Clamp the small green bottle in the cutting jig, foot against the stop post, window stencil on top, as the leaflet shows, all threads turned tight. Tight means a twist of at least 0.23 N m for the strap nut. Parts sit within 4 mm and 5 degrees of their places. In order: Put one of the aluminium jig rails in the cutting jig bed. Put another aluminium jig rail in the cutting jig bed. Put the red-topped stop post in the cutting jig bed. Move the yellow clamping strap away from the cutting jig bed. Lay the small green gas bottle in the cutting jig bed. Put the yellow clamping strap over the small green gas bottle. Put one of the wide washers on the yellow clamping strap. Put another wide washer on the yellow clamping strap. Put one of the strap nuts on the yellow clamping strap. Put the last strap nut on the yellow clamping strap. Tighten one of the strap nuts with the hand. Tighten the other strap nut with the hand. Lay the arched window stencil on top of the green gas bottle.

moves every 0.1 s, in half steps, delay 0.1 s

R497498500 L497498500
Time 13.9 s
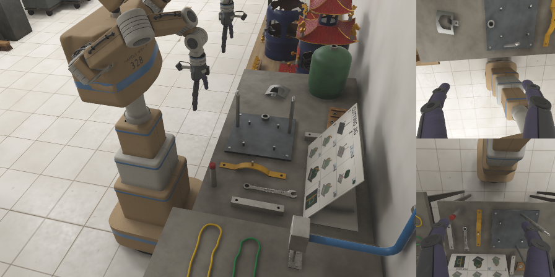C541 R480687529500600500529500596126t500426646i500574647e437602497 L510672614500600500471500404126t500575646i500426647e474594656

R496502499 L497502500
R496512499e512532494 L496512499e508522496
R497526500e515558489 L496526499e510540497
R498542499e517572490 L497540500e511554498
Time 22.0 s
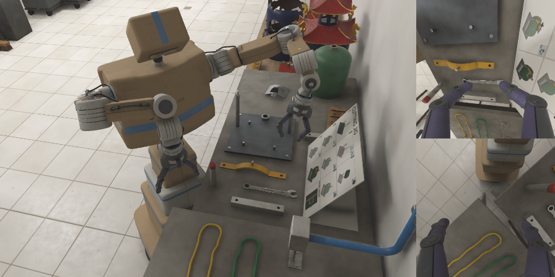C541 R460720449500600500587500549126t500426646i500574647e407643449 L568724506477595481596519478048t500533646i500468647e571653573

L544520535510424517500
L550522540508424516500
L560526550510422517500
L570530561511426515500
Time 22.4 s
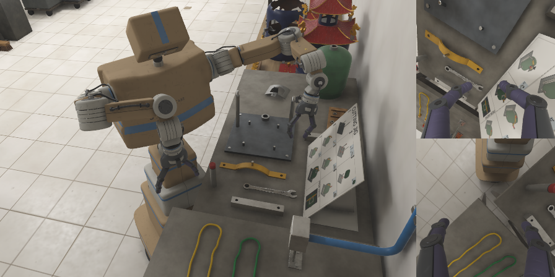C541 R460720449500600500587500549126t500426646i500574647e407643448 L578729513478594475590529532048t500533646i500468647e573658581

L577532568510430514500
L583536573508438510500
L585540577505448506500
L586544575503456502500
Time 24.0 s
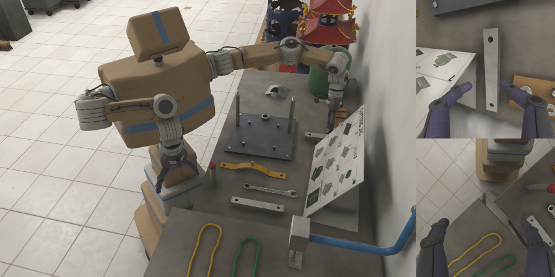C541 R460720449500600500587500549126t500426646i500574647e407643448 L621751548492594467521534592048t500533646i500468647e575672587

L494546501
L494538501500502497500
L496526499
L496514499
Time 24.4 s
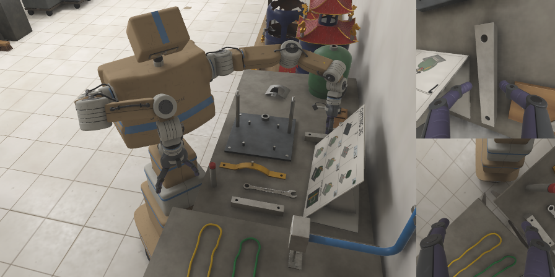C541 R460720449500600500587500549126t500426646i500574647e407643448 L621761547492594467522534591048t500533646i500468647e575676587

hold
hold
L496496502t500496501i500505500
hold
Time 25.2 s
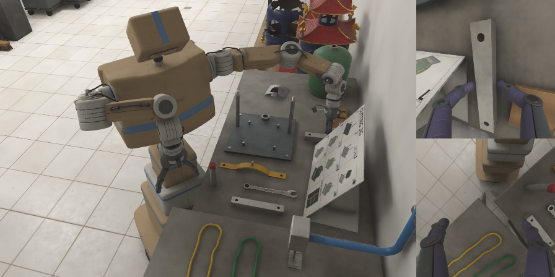C541 R460720449500600500587500549126t500426646i500574647e407643448 L621763547493594467522534591035t500526646i500474647e575677587

Li500505500
Lt500500499i500505500
Lt500493498i500509497
Lt500480493i500525489
Lt500470487i500538479
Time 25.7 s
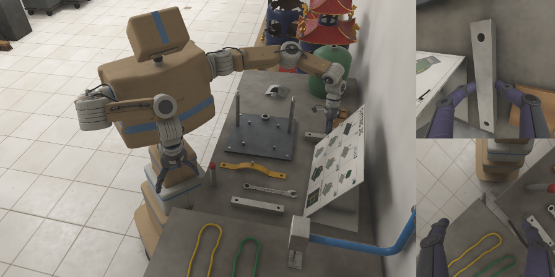C541 R460720449500600500587500549126t500426646i500574647e407643448 L621763547493594467522534591028t500523646i500479647e575677587

Lt500469485i500541476
Lt500469485i500541476
L497488500
L496478502
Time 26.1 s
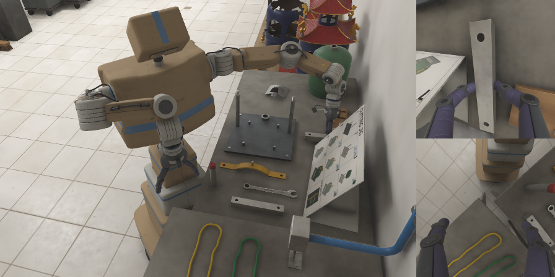C541 R460720449500600500587500549126t500426646i500574647e407643448 L621763547493594467522534591025t500521646i500480646e575677587

L496456499
L496440499
L494448501
hold
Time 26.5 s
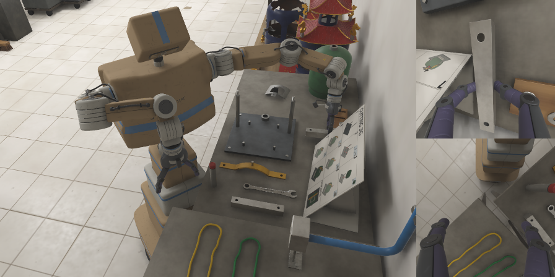C541 R460720449500600500587500549126t500426646i500574647e406643448 L621755547493594467523534591025t500521646i500480646e575674588

hold
hold
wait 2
L494492498
hold
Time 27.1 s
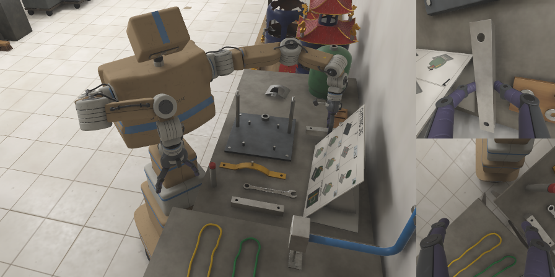C541 R460720449500600500587500549126t500426646i500574647e406643448 L621754547493594467522534591025t500521646i500480646e574673588

hold
hold
L494448515479490488500
L490402528461482475500
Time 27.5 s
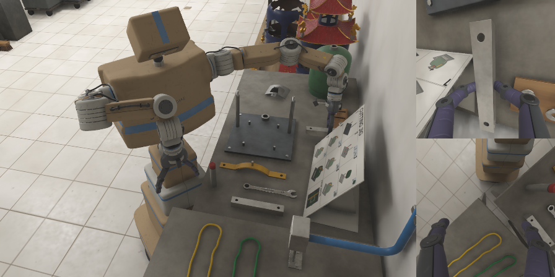C541 R460720449500600500587500549126t500426646i500574647e406643448 L621754547493594467522534591025t500521646i500480646e574673588

L482380526459484471500
L474380506470490477500
L463384484480496483500e469514547
L452390471486500485500e478498531
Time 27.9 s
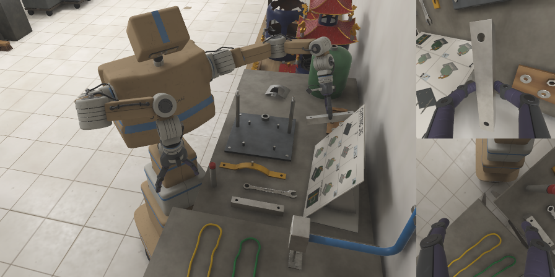C541 R459719449500600500587500549126t500426646i500574647e406643448 L619732551513582445521552583025t500521646i500480646e564681616

L437404461494510484500e491486516
L425424450500520486500e504478498
L411452435509536487500e515470482
L409480434515544489500e521470471
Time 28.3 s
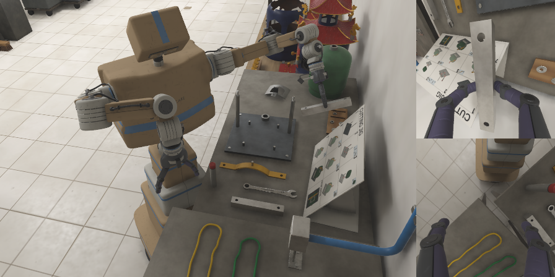C541 R460720449500600500587500549126t500426646i500574647e407643448 L607713543520578440531553579025t500521646i500480646e561680620

L439496455512534494500e517480475
L474496482e511492488
hold
hold
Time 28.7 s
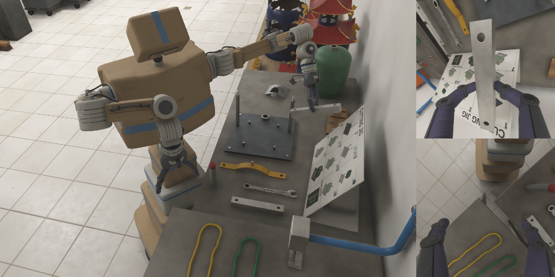C541 R460720448500600500587500549126t500426646i500574647e407643448 L595712534512581443551545574025t500521646i500480646e564675616

B500499500
B499491500
B498476500
B497461501
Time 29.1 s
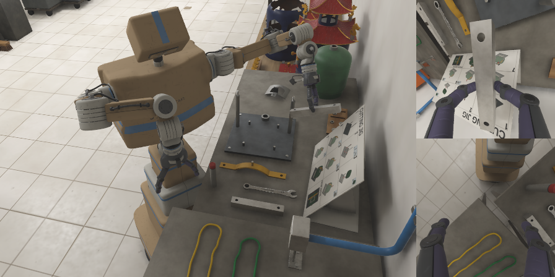C541 R459720448500600500587500549126t500426646i500574647e405643448 L595712534511581442550545573025t500521646i500480646e563675616

B496451501
L491492499 B495450501
B495455500
B497465500
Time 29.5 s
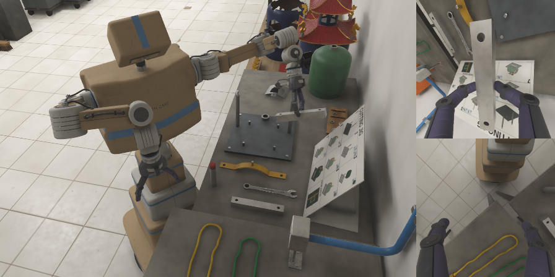C541 R441720440500600501587500549126t500426646i500574647e388644440 L576711526512581443551545574025t500521646i500480646e546675608

B499483500
hold
hold
hold
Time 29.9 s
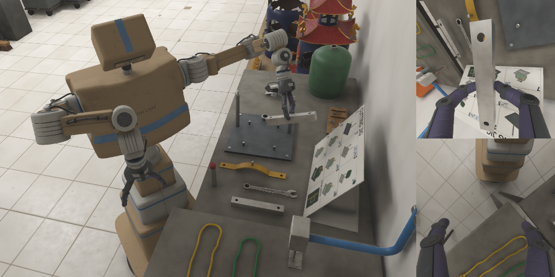C541 R433720436500600500587500549126t500426646i500574647e381643436 L569711522512581443550545574025t500521646i500480646e538675605

hold
hold
hold
hold
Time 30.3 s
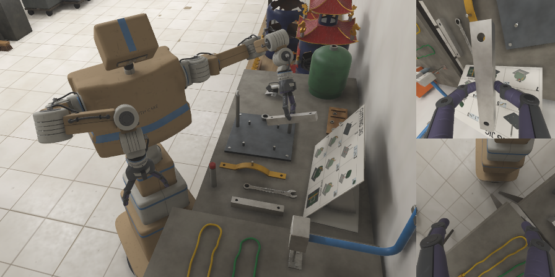C541 R434720437500600500587500549126t500426646i500574647e381643436 L569712522511581443550545574025t500521646i500480646e538675605

hold
hold
hold
L470510511510522497500
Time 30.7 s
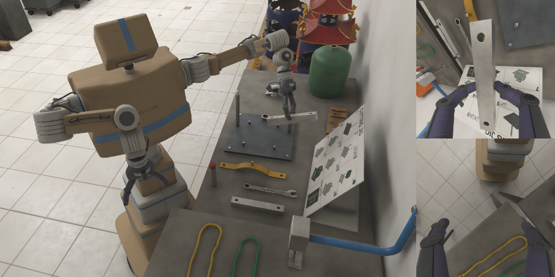C541 R434720437500600500587500549126t500426646i500574647e381643436 L569712522511581442550545574025t500521646i500480646e538675605

L443528521519544494500
L430542534525558493500
L427550549527566492500
L424558564529574493500e490466508
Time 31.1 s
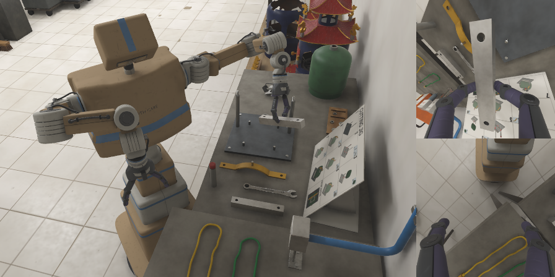C541 R434720437500600500587500549126t500426646i500574647e381643436 L558719528498588452573534559025t500521646i500480646e537673606

L423564575529578496500e489460505
L425566582530576499500e492458501
L427566583529574501500e495454494
L430564583528574502500e500450483
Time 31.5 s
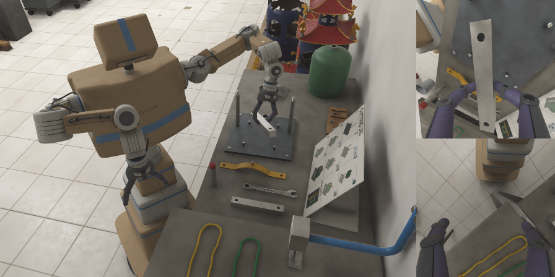C541 R434720437500600500587500549126t500426646i500574647e381643436 L543734544481596478596523518025t500521646i500480646e534664608

L429566587527576504500e505450469
L437554576521564505500e507462469
L466524542511534505500e508484479
L486504517e505496489
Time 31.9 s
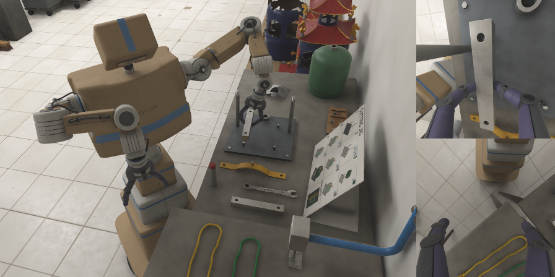C541 R434720437500600500587500549126t500426646i500574647e381643436 L530747560475597505593526475025t500521646i500480646e534655603

hold
hold
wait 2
L499494502
L500494503
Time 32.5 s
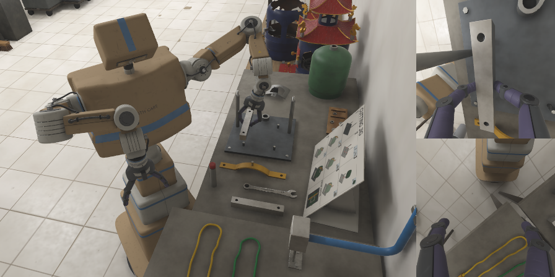C541 R434720437500600500587500550126t500426646i500574647e381643436 L529747561474596506593527474025t500521646i500480646e535654602

hold
hold
hold
L497516500
